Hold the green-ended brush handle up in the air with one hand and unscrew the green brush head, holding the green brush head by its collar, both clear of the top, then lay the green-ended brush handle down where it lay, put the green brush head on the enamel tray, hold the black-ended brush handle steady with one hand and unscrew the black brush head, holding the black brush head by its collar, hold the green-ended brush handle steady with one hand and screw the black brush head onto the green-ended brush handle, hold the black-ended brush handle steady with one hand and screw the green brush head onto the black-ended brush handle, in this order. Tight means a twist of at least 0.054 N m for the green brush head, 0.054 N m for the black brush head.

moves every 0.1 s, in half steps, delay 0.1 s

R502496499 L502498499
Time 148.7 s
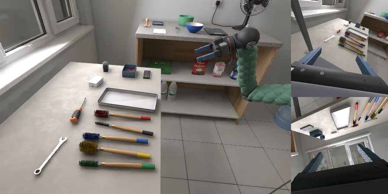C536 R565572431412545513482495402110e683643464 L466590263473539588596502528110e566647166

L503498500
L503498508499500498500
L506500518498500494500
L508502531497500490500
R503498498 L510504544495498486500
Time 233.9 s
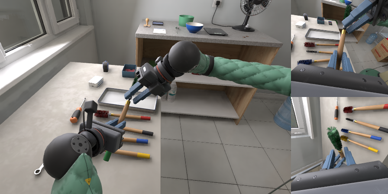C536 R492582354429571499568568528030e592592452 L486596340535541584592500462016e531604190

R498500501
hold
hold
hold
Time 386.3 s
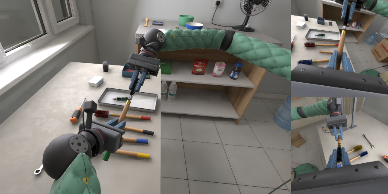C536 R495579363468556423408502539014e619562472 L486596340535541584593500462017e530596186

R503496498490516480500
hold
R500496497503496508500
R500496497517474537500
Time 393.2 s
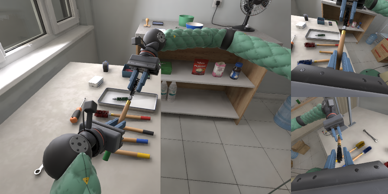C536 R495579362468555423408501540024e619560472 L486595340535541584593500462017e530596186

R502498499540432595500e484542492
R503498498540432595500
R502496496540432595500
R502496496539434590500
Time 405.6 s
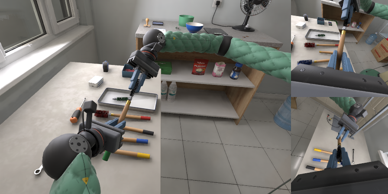C536 R495579362468556423417444494014e618568471 L486595340535541584592500462017e530596186

R500496497458568406500
R500496497463562413510e491464494
R500496497476542443500
R502496496
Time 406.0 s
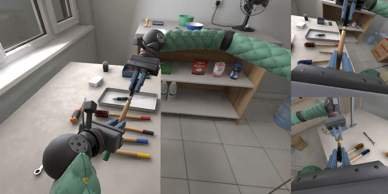C536 R495579362468556423410509543014e618561472 L486596340535541584593500462017e530596186

hold
R502498499502496506500
R502496499517474537500
R502496499531448572500
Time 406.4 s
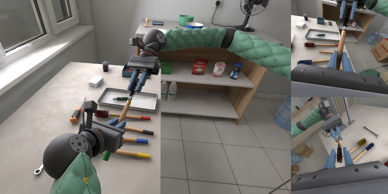C536 R495579362468555423415518549024e619560472 L486595340535541584593500462017e530596187

R502496496538436589500
R500498497540432595500
R502496496542432594500
R503498498541432592500
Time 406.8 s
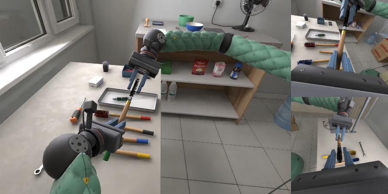C536 R495579362468555423410458507024e618567472 L486596340535541584593500462017e530596187

R503496498539434590500
R500496497537436590500e486536491
R500496497538436589500
R502498496538436589500
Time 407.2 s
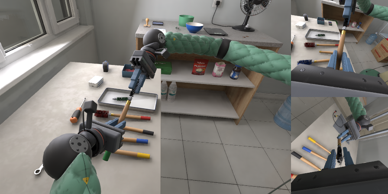C536 R495579362468555423463418456024e617574471 L486596340535541584593500462017e530596187

R503496498538436589500
R503498498538436589500
R500496497538436589500
R500498497538436589500e481534484
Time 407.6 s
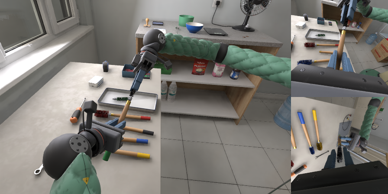C536 R495579362468556423539434436024e616581470 L486596340535541584593500462017e530596187

R500496497538436589500
R503496498538434589500
R503498498537436587500
R500498497538436589500e485528486
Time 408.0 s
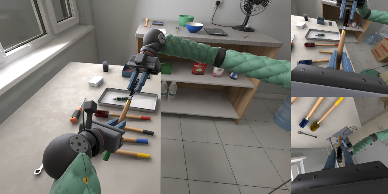C536 R495579362468556423590493458024e614587468 L486596340535541584593500462017e530596187

R502498496538436589500
R502494496539434590500
R502498499538436589500
R502496499537436587500
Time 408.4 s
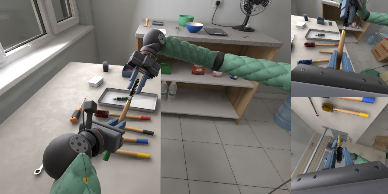C536 R495579362468556423582557508024e613592466 L486596340535541584593500462017e530596187

R502496496538436589500
R502496496538436589500e487526485
R502498496538436589500
R502496499537436587500
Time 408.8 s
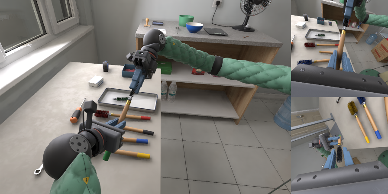C536 R495579362468556423519583552024e612598464 L486596340535541584593500462017e530596187

R500498497537440584486
R500498497523460555500
R502496496509484523500
hold
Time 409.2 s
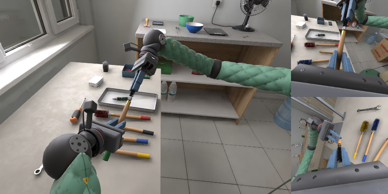C536 R495579362468555423454562564014e611602462 L486596340535541584593500462017e530596187

hold
R502496499502500499495
hold
R502498499500500500500
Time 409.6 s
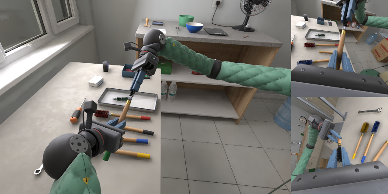C536 R495579362468556423453561564014e611602462 L486595340535541584592500462017e530596187

hold
R503496498498504494500
R502496496485526463500
R502496496472550431500
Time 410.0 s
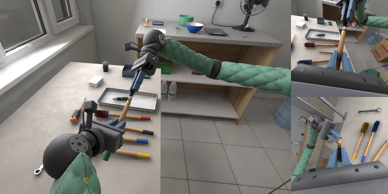C536 R495579362468556423454562564014e611602462 L486595340535541584593500462017e530596187

R502496499464562415500e500478507
R502496499463564413500
R502496499463562413500
R502496496463562413500
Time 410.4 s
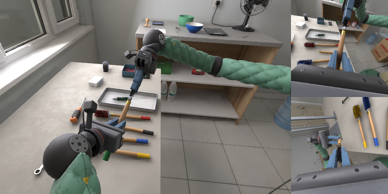C536 R495579362468556423521583552014e612597464 L486596340535541584593500462017e530596187

R502496496462566411500
R503496498462566411500e498478504
R502496499462564411500
R502496499462564411500
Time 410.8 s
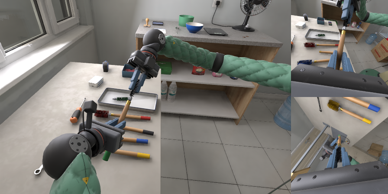C536 R495579362468556424582557507014e613592466 L486596340535541584592500462017e530596187

R502496496461564414500
R502496496462566411500e502476506
R502496499462566411500
R502496499463564413500
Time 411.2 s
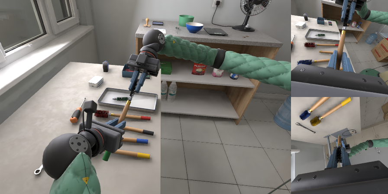C536 R495579362468556423590492457014e614587468 L486596340535541584592500462017e530596187

R502496499463564413500
R502496496462564411500
R502496496463564413500e496476501
R503496498462566411500
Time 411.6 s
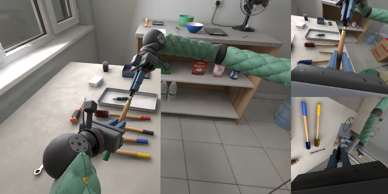C536 R495579362469555423539434436014e615581469 L486596340535541584592500462017e530596187

R503496498462566411500
R502498499462564411500e496470501 L502498499500498500500
R500496497462564411500
R500496497463564413500 L500496497
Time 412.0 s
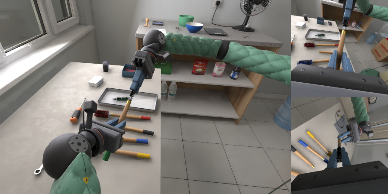C536 R495579362468555423462418457014e617574471 L486596340535541584592500462017e530596187

R502496496463564413500
R503496498461566410500
R503496498459566408500
R502496499461566410500
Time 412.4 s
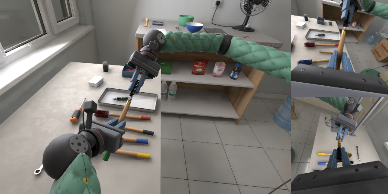C536 R495579362468556423410457507014e618567472 L486596340535541584593500462017e530596187

R500496497462564411510
R500496497474542442500
R502496496491518477500
hold
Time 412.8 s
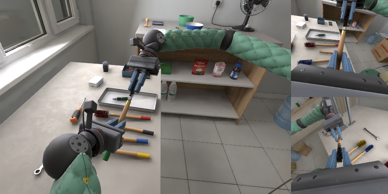C536 R494579362468555423414517548024e618561472 L486595340534541585593500462017e530596186

R503496498504498505500
R502496499515476534500
R502496499528450569500e485530493
R500498497538434589500
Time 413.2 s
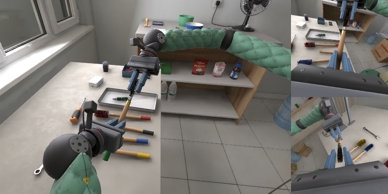C536 R495579362468556424411510545024e619562472 L486595340534541585593500462017e530596186

R500496497540432595500
R502498496541434592500
R503498498539434593500
R503496498541434592500
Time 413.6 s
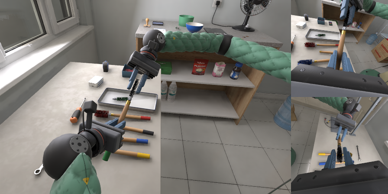C536 R494579362468555423417445495024e617569471 L485596340534541585593500462017e530596186

R502496499539434590500
R500496497538434589500e484536489
R502498496538434591500
R502496496538436589500
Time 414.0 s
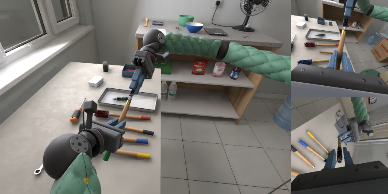C536 R495579362468556423480417448024e616576470 L486596340534541585593500462017e530596186

R503498498539436590500
R500496497537438587500
R502498496537436587500e482532486
R500496497538434589500
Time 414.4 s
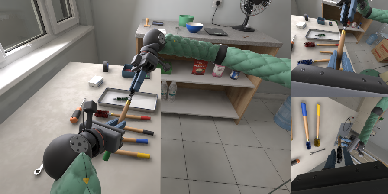C536 R495579362468556423555445437024e615583469 L486596340534541585593500462017e530596186

R502496499538436589500
R503496498538436589500
R502498496538436589500
R502498496537436587500e484528485
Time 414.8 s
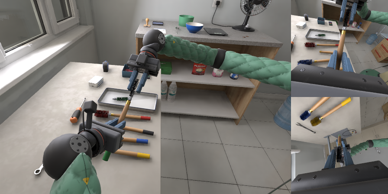C536 R495579362468556423594510468024e614589467 L486596340534541585593500462017e530596186

R500498497538436589500
R502496499539434590500
R503498498537436587500
R500496497538436589500
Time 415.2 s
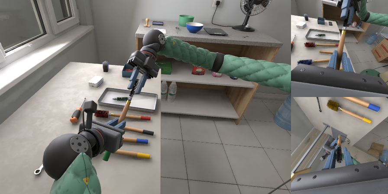C536 R495579362468556423571567520024e613594465 L486596340534541585593500462017e530596186

R500496497539436590500
R503496498537436587500e487524485
R503498498537436587500
R500496497536438585486
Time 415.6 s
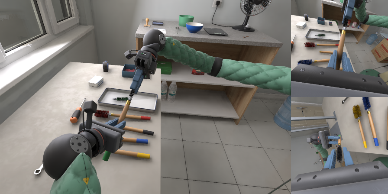C536 R495579362468556423502581558024e611599463 L486596340534541585593500462017e530596186

R502498496526458558500
hold
R502496499
R502496499500500500500
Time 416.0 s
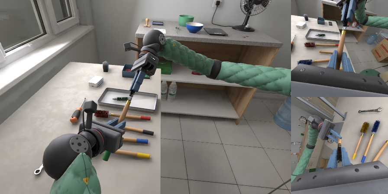C536 R495579362468556423453561564014e611602462 L486596340534541584593500462017e530596186

hold
R500496497500500500495
hold
hold
R503496498487526465500
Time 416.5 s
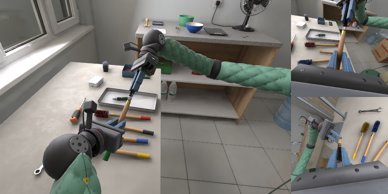C536 R494579362468556423453561563014e610602461 L485595340534541585593500463017e530596186

R503496498471552430500
R503496498464564415500
R502496499462564411500e499478506
R502498499462564411500
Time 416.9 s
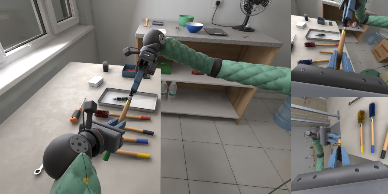C536 R495579362468556423500581559014e611600463 L486596340534541585593500462017e530596186

R502496499463564413500
R503496498463564413500
R502496499462566411500
R500496497462564411500e499478506
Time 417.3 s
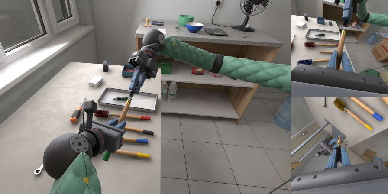C536 R495579362468556423571568520014e612594465 L486596340534541584593500462017e530596186

R500496497462564411500
R502496496463564413500
R503496498462566411500
R503496498463564413500
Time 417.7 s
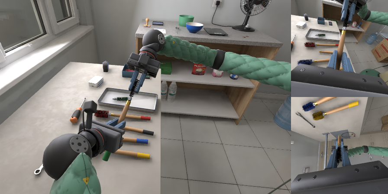C536 R494579362469556423594510468014e614588467 L486596340534541584593500462016e530596186

R502496499462564411500
R500496497462566411500e497474502
R502496496462566411500
R503496498463564413500
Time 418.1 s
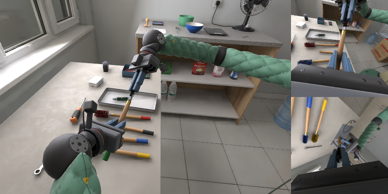C536 R494579362468555423556445438014e615583469 L486596340535541584593500462016e530596186

R503496498462564411500
R502496499463564413500e496470501
R500496497462566411500
R502496496462566411500
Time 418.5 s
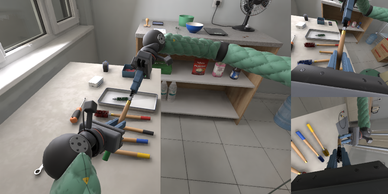C536 R495579362468555423482417448014e616577470 L486595340535541584592500462016e530596187

R503496498463564413500
R502496499462564411500
R502496499462564411500
R500496497462566409500
